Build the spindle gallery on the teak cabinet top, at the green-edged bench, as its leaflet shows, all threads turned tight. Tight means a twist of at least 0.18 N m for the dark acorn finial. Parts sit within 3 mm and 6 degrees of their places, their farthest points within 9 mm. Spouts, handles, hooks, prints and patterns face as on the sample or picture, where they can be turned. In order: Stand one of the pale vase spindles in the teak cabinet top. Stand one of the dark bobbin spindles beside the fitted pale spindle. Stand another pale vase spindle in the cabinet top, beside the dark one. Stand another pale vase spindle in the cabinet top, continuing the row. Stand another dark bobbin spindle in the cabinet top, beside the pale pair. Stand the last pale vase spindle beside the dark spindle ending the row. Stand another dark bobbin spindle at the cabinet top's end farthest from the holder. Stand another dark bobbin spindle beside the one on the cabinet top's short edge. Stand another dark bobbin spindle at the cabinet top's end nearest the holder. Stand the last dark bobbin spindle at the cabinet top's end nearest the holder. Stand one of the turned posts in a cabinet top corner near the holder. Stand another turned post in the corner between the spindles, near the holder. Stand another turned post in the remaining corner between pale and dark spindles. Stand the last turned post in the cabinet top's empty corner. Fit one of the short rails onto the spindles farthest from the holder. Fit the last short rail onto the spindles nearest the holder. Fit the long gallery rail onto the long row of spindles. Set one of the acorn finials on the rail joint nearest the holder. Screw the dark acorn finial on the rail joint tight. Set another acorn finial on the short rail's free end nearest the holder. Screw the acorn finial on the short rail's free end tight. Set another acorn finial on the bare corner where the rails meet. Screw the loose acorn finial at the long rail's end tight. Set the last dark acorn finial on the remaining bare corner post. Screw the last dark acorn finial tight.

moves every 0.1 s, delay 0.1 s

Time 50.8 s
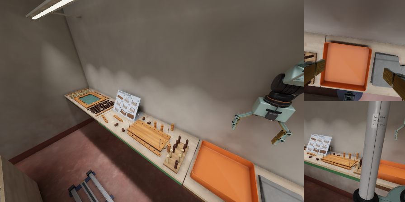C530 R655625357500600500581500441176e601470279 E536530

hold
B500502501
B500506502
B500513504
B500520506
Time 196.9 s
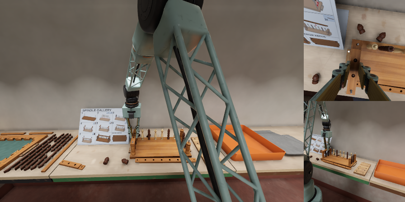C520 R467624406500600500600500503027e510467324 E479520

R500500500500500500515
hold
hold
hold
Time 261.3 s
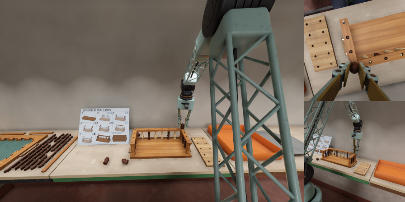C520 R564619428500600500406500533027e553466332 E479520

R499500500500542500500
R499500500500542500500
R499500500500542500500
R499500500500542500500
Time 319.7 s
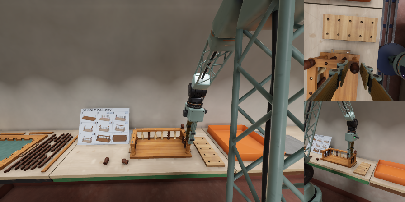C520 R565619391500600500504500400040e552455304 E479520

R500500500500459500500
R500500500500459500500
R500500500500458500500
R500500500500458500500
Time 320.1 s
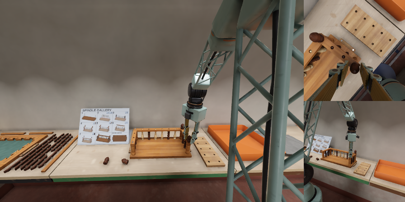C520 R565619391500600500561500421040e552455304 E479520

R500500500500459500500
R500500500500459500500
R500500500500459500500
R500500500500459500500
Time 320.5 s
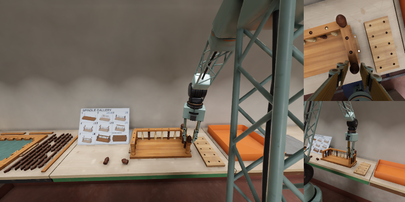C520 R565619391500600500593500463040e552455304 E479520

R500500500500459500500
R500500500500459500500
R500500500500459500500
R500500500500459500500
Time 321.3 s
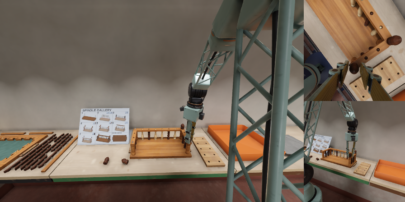C520 R565619391499600500566500575040e552455304 E479520

R500500500500459500500
R500500500500459500500
R500500500500459500500
R500500500500459500500
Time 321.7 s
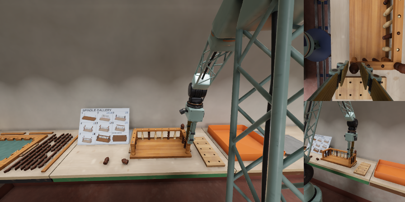C520 R565619391500600500503501600040e552455304 E479520

R500500500501459500500
R500500500501459500500
R500500499500459500500
R500500500500459500500
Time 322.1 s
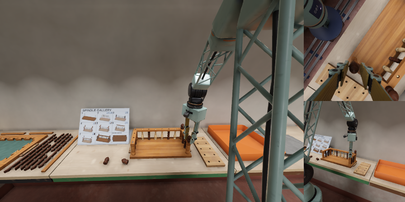C520 R565619391500600500445500584040e552455304 E479520

R500500500500459500500
R500500500500461500460
R500500500500473500500
R500500500500488500500
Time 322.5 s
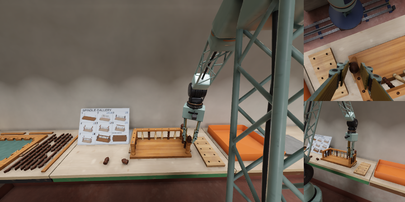C520 R565619390500600500408500540039e552455304 E479520

R500500500500497500500
hold
hold
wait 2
R499500500500517500500
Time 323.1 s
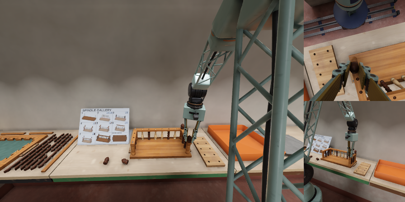C520 R565619390500600500406500535027e552455304 E479520

R499500500500534500500
R499500500500542500500
R500500500500542500500
R499500500500543500500
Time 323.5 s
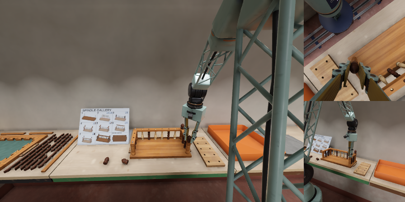C520 R565619390500600500432500573027e552455304 E479520

R499500501500542500500
R499500501500542500500
R499500501500542500500
R499500501500542500500
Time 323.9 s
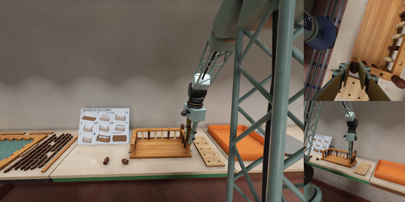C520 R565619390500600500479500598027e552455304 E479520

R499500501500542500500
R499500501500542500500
R499500501500542500500
R499500501500542500500
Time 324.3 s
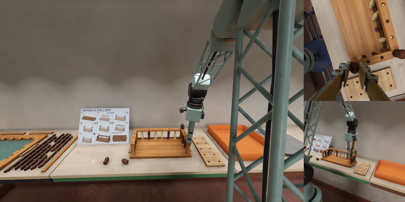C520 R565619390500600500546500589027e552455304 E479520

R499500501500542500500
R499500501500542500500
R499500501500542500500
R499500501500542500500
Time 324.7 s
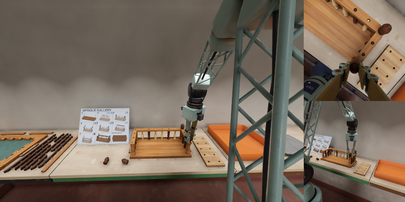C520 R565619390500600500589500546027e552455304 E479520

R499500501500542500500
R499500501500542500500
R500500501500542500500
R500500501500542500500
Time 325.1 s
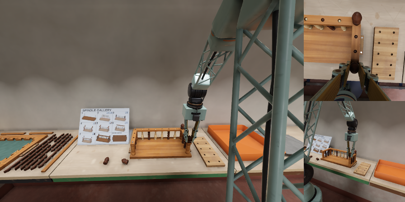C520 R565619390500600500600500494027e552455304 E479520

R500500501500541500500
R499500501500541500500
R500500501500542500500
R500500501500542500500
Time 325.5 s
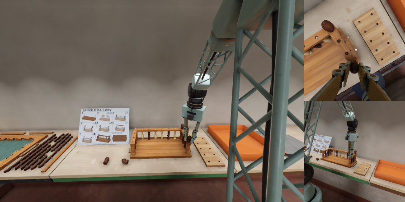C520 R565619390500600500574500432027e552455304 E479520

R500500501500542500500
R500500501500542500500
R500500501500542500500
R500500501500542500500
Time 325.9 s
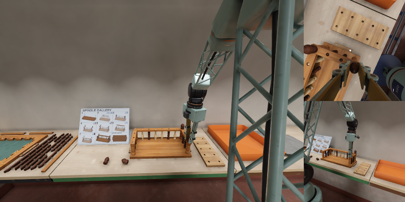C520 R565619390500600500521500402027e552455304 E479520

R500500501500542500500
R500500501500542500500
R500500501500542500500
R500500501500542500500
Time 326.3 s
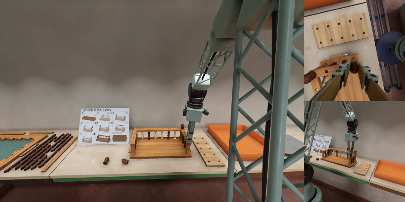C520 R565619390500600500461500408027e552455304 E479520

R500499501500542500500
R500499501500542500500
R500499500500542500500
R500499500500542500500
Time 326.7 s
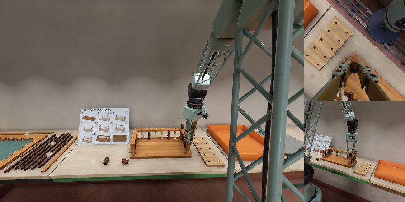C520 R565619390500600500415500448027e552455304 E479520

R500499500500539500513
R500499500500526500500
R500499500500512500500
R500499500500504500500
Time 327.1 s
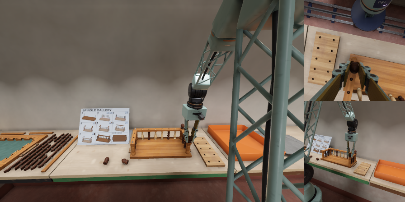C520 R565619390500600500400500492031e552455304 E479520

hold
hold
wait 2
R500500500500483500500
R500500500500466500500
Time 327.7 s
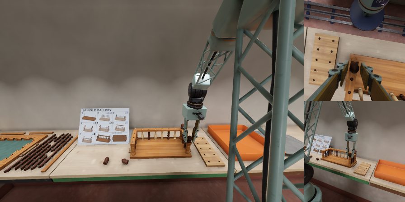C520 R565619390500600500400500492040e552455304 E479520

R500500500500458500500
R500500500500458500500
R500500500500459500500
R500500500500459500500
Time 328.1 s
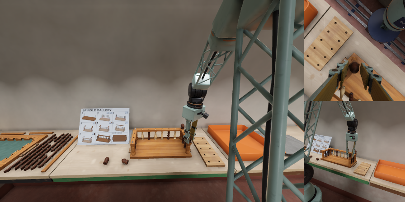C520 R565619390500600500418500442040e552455304 E479520

R500500500500458500500
R500500500500459500500
R500500500500459500500
R500500500500459500500
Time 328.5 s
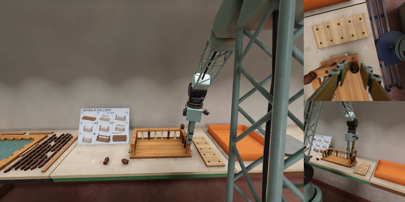C520 R565619390500600500473500404040e552455304 E479520

R500500500500458500500
R500500500500459500500
R500500500500459500500
R500500500500459500500
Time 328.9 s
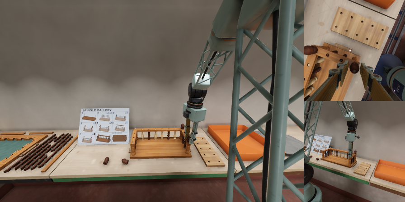C520 R565619390500600500534500406040e552455304 E479520

R500500500500459500500
R500500500500459500500
R500500500500458500500
R500500500500459500500
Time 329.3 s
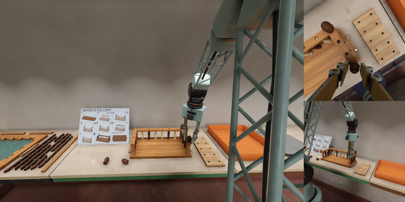C520 R565619390500600500582500443040e552455304 E479520

R500500500500459500500
R500500500500459500500
R500501500500459500500
R500501500500459500500
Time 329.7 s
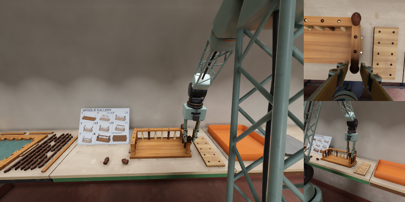C520 R565619390500600500600500500040e552455304 E479520

R500500500500458500500
R500499500500458500500
R500500500500459500500
R500500500500459500500
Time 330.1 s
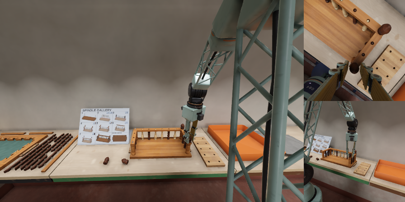C520 R565619390500600500581500558040e552455304 E479520

R500500500500459500500
R500500500500459500500
R500500500500459500500
R500500500500459500500
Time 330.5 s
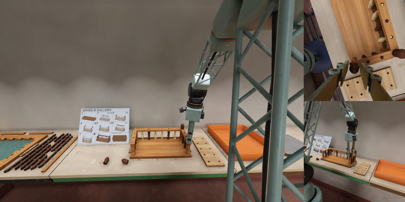C520 R565619390500600500534500594040e552455304 E479520

R500500500500459500500
R500500500500458500500
R500500500500458500500
R500500500500459500500
